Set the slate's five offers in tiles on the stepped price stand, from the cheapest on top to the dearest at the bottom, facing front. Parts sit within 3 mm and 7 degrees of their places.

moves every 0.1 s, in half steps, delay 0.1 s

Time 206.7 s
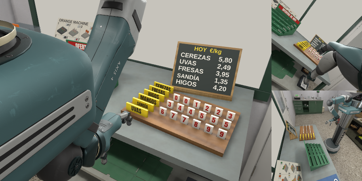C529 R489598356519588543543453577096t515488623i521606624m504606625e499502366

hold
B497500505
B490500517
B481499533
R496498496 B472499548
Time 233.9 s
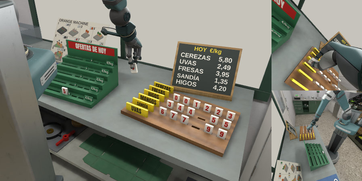C529 R498590467500599485556512582000t516537624i516558626m507544567e458458417

R377502530514496506500
R376508523515494508500
R374514515515494508500
R374520509515494510500
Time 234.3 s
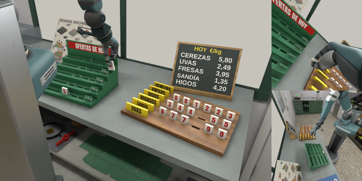C529 R473591473496600496553505585000t516537624i516558626m507544567e448455421

R376530499514494512500
R380538492515494513500
R387552485515494513500
R397566482512494513500
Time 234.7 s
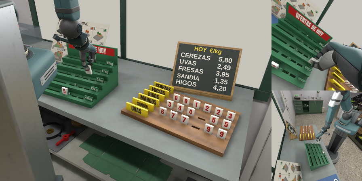C529 R444600472487599508548499588000t516537624i516558626m507544567e437461432

R418580484508494512500
R442584486505496509500
R466572491504498504500
R485552495503500503500
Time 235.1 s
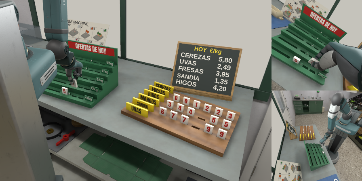C529 R432615469481598512546498589000t516537624i516558626m507544567e434475445

R494528497
hold
R500500500
hold
R501502501499500501500
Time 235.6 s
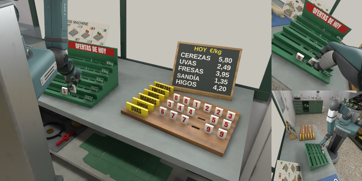C529 R430620469481597513546497589000t516537624i516558626m507544567e434484450

R501508504489504505500
R501514507480506508500
R503516509486504505500t501505499i500494498
R504514507
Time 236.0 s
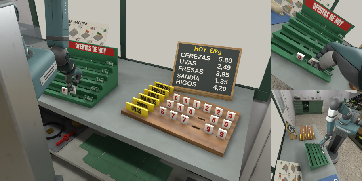C529 R430622470477597505548507587000t516537624i516558626m507544567e434483450

R503514506
R500516503
R499516501
R501514501
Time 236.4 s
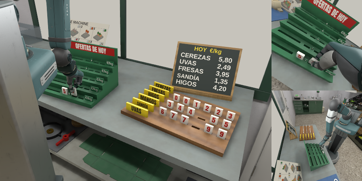C529 R431625471477597504548508587000t516538625i516558626m507544567e434485451

R500512500510500499500
R500512500521500496500
R499510499527498494500
R499510499527498494500
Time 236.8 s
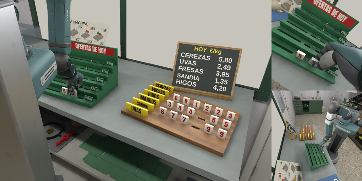C529 R431628471478597511548501587000t516538625i516558625m507544567e434491454

R499506499518498496500
hold
hold
R501500501500500500500t501503499i501496499
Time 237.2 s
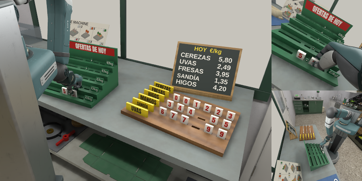C529 R431629471481595524547487587000t516538625i516558625m507544567e434499456

Rt500501500i500499500
Rt500499500i500501500
R500500500t500497500i500503500
Rt500495500i499505500
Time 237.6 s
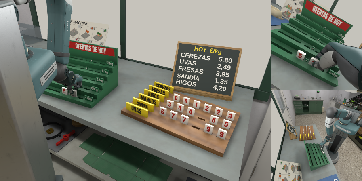C529 R431629472481595524547487587000t516537625i516559626m507544567e435499456

hold
Rt500496500i500502500m500500502
Rm500499503
Rm500499503
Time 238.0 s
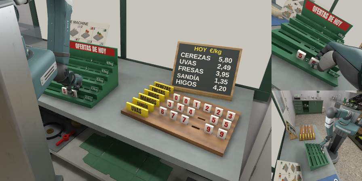C529 R431629472481595524547487587006t516532625i515562626m507544567e435499456

Rm500500502
R500498500m500501502
R499482499
R503466497t499498500i499502500m500500502
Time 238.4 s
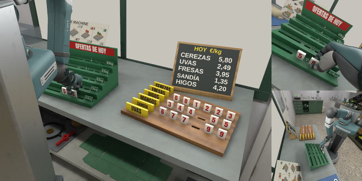C529 R431629472481595524547487587007t516531625i516563626m507543571e435499456

R516458496499502499500m499500502
R535456497496506496500m499500502
R564460498493510493500t500499500m500500502
R592464498489514491500
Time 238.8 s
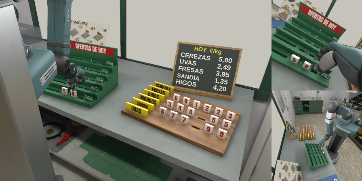C529 R438619471485596522550488586010t515529625i515564626m506543573e439486450

R610470497488516490500m500500501
R619476498486516488500
R623482496485514490500
R626486496483512491500
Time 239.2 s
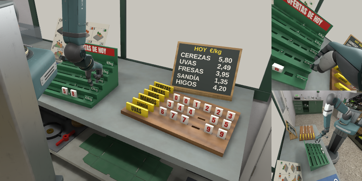C529 R460614470493599515558492581010t515529625i515565626m506543574e450478442

R627490498485510492500
R627492498485510492500
R629494497483508494500
R629496497485506495500
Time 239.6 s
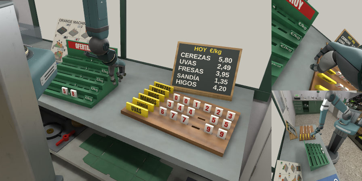C529 R487612469499600503564499577010t515529625i515565626m506543574e461473432

R627500495485504495500
R627502495483500497500
R626504496483500497500
R626506496486498497500
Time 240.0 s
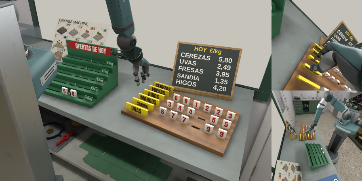C529 R514612469501600490565507575010t515529625i515565626m506543574e471476426

R626512496486498500500
R623516496486496500500
R615520496487494498500
R600524499490494498500
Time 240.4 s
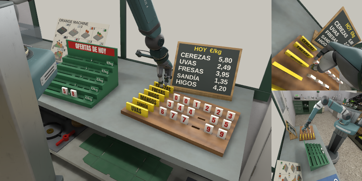C529 R541615468501598479564515576010t515529625i515565626m506543574e481486423

R571528499494496500500
R542528498497498500500
R520518498
hold
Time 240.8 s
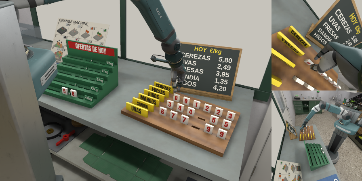C529 R554621467501597475562519576010t515529625i515565626m506543574e487500422

hold
R499498501500500500500
hold
R500500500
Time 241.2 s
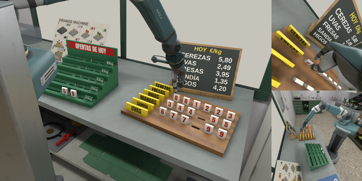C529 R554621467501597475562519576010t515529625i515565626m506543574e488501422

R500502500
R500516500
R500532500
R500536500
R500530500
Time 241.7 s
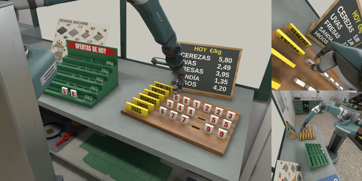C529 R554624467501597475562519576010t515529625i515565626m506543574e488503422

R500522500
R499514499t500506500i501494500
R500506500
Rt500506500i501494500
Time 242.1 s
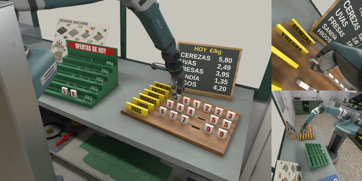C529 R554629467501597475562519576009t515530625i515564626m506543574e489508423

Rt500505500i501494500
Rt500505500i501494500
Rt500502499i500498499
Rt500505498i500495498m500500499
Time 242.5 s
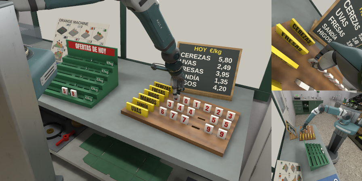C529 R555629467501597475562519576000t515536625i516557626m506543574e489508423

Rt500506497i500494497m500500497
R499500501t500506498
R493496504500498500500i501494498m500500497
R487492507m500500497
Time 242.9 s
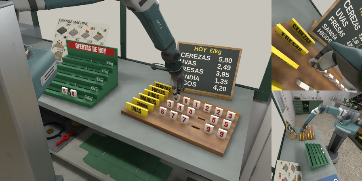C529 R554630467501597475562519576000t515536624i516557625m506544572e489508423

R488492508500498500500m500500497
R490494507500498500500
R493490504500498500500m500500497
R494482503
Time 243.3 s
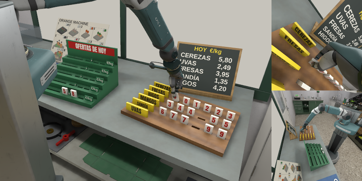C529 R552628469502597475561519577000t515536624i516557625m506544569e488506424

R493474504
R486466505
R465454503501500501500
R439446500504500502500
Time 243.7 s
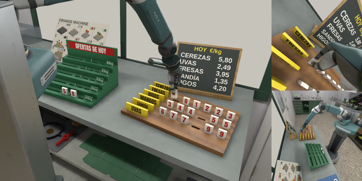C529 R550623470502597475560519578000t515536624i516557625m506544567e487501424

R414448496507502502500
R394454493507502502500
R383464492508504503500
R380472492510504505500
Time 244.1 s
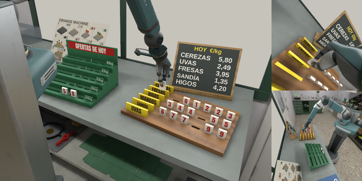C529 R533612469502598479561515578000t515536624i516557625m506544567e478483423

R379480491510502505500
R376484491510500505500
R374490492510498505500
R374494492510498505500
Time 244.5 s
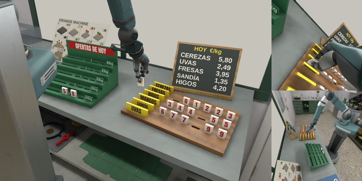C529 R507607467499599487562510578000t515536624i516557625m506544567e467471424

R374498492510496507500
R374500492510494507500
R376504494510492507500
R374510495510490507500
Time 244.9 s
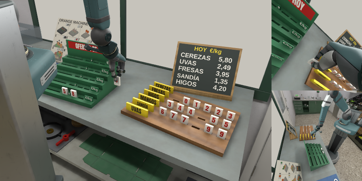C529 R480606465496600495559506581000t515536624i516557625m506544567e457466427

R374518495510488510500
R378524497510488510500
R390534500508486509500
R407542503507486507500
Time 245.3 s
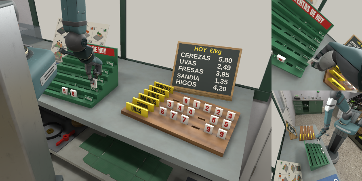C529 R451610464490599502551503586000t515536624i516557625m506544567e444471439

R438546507504492507500
R466542508503496506500
R486524505
hold
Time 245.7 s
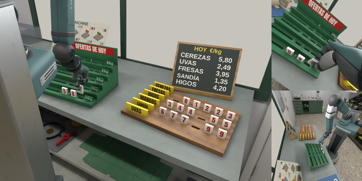C529 R440619465486599504546503589000t515536624i516557625m506544567e440479446

R499500501
hold
R501502501
R504514504500504503500
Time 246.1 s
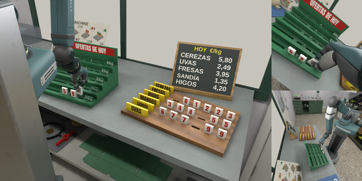C529 R439620466486599504546502589000t515536624i516557625m506544567e440480447

R507524507498506504500
R505524506
R503520503
R500518500
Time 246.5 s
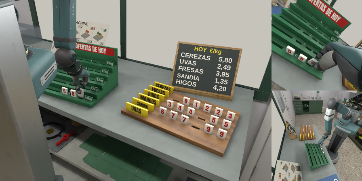C529 R440624467484599504548504588000t515536624i516557625m506544567e441484449

R499514501503500500500
R497512500510500499500
R497512500516500496500
R496510498520500495500
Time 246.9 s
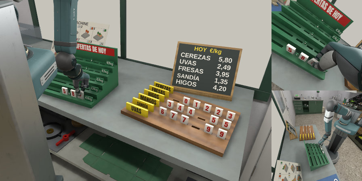C529 R440627467485599507548501588000t515536624i516557625m506544567e441489451

R496508498521498494500
R497506500514498495500
Rt502505499
hold
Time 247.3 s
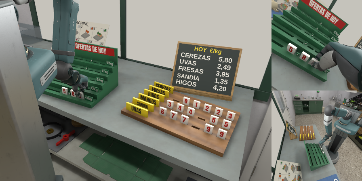C529 R439629467489597520547488587000t515537624i516557625m506544567e442497454

hold
Rt500503499i500497499
Rt499500500i499500500
Rt500498500i500502500
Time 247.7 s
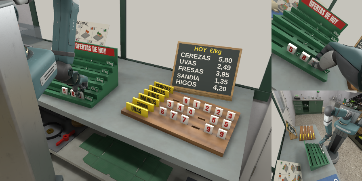C529 R439629467489597520547487587000t515536624i516557625m506544567e442497454

Rt500496500i500504500
Rt500496500i500504500
Ri499504500
Rm500499503
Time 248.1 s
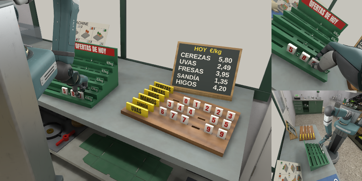C529 R439629468489597520547487587004t515533624i516560625m506544566e442497454

Rt500499500m500498504
R500490500i500501500m500498504
R500472497m500500502
R510458496499502499500t500496500i500504500m500500502
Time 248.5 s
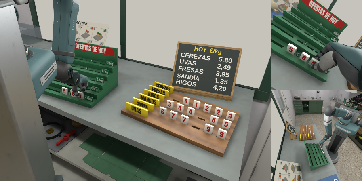C529 R439628468489597520547487587006t515532624i515562626m506542570e441496454

R529454492496504498500
R555454489490510495500m500500502
R587460484486514494500m500501502
R609466482482516492500
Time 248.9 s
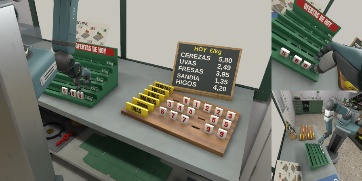C529 R445619466491598517550489586011t515528624i515566626m506542572e445484448

R622474478480516494500
R628480478479516495500m500501501
R632484480479514495500
R634488478479510498500
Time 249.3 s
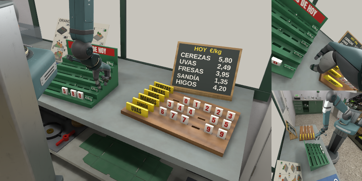C529 R470613461497600504560499580012t515528624i515567626m506543574e457473434

R635492477479508498500
R635496477479508501500
R635500477480506502500
R634502475482502504500
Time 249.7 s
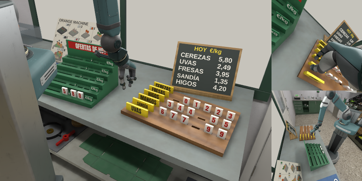C529 R498611456497599488565511575012t515528624i515567626m507543574e468470423

R632504477482500504500
R632508477483498505500
R632512477484496507500
R625518478484496507500
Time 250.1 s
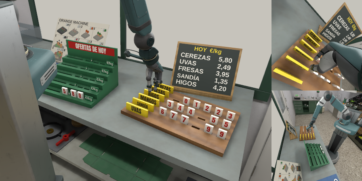C529 R530612451492596473565526572012t515528624i515567626m507543574e482480416

R614524481487494507500
R591528483491494505500
R561530489494496503500
R533524494
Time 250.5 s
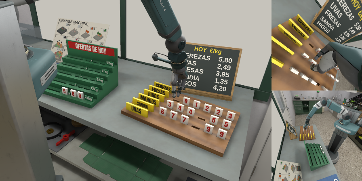C529 R550617447488593465561535571012t515528624i515567626m507543574e490492414

R513512499
hold
R500498500
hold
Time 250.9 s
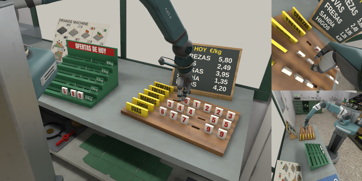C529 R555620446488592464560536571012t515528624i515567626m507543574e492498414

hold
R500518500
R499536499
R499540499
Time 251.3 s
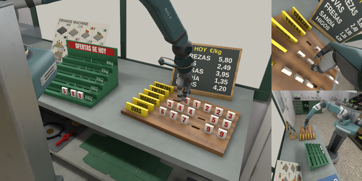C529 R555621446488592464560536571012t515528624i515567626m507543574e492499414

R500534500
R500526500
R500516500t500505500i500494500
R500508500
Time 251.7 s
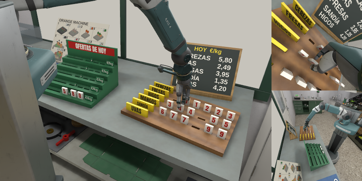C529 R555629446488592464560536571012t515528624i515567626m507543574e493505414

Ri500494500
Rt500504500i501494500
Rt500504500i501494500
Rt500504500i501494500
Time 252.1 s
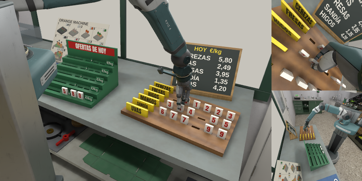C529 R555630446488592464560536571004t515533624i516560626m507543574e494506414

Rt500501500i500497499
Rt501504499i501494498m500500499
R497498500t501505498m500500497
R493494504500498500500t500507498i501493498
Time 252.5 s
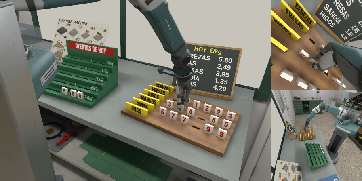C529 R555630446488592464560536571002t515534625i516557626m507544574e494506414

R486490508m500500497
R484492509499498501500t500505499m500500497
R486496508499498501500i501492498m500500497
R491492505500498500500
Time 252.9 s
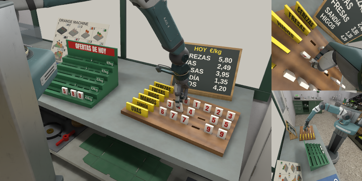C529 R553628447489592464559536572000t516535624i516557626m507544570e493503415

R493482504500498500500m500500497
R490470504
R487460507500498500500
R473440512t500506498
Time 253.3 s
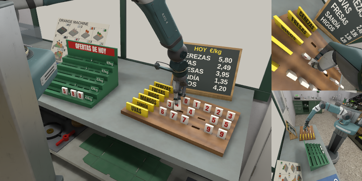C529 R551625448489592463558536573000t515535624i516555626m507544567e491500416

R454424519503500500500
R431416524506500497500
R412418526509502497500
R397426528509502497500
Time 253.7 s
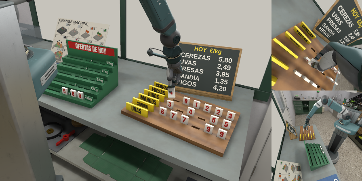C529 R542610452491593466558533574000t515536624i516556626m507544567e484484416

R390438529511502497500
R386448531513502499500
R380456531513502499500
R376464532514502500500
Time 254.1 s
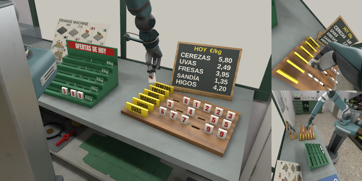C529 R519596458493596474560525576000t515536624i516556626m507544567e469465416

R375470533516500502500
R375478533516498502500
R372484533517496503500
R372490533518496505500
